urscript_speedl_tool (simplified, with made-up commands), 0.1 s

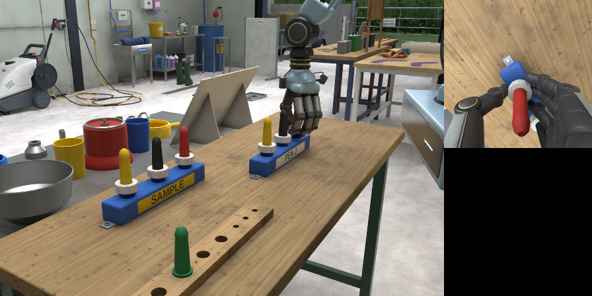R 226 348 1261, -1 100 0, 42 0 -91, 40, tips 0 -28 175, 30 22 176, 0 34 178, -30 23 176. Base. Camera 425, 0 31 95, 100 0 0

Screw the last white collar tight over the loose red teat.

speedl(in_tool([0.009, 0.002, 0.002, -0.01, 0.04, 1.98]), a=5)
rq_move(214)
set_thumb([0.000, 0.000, 0.000])
set_index([0.000, 0.000, 0.000])
set_middle([0.000, 0.000, 0.000])
set_ring([0.000, 0.000, 0.000])
set_base([0.000, 0.000, 0.00])
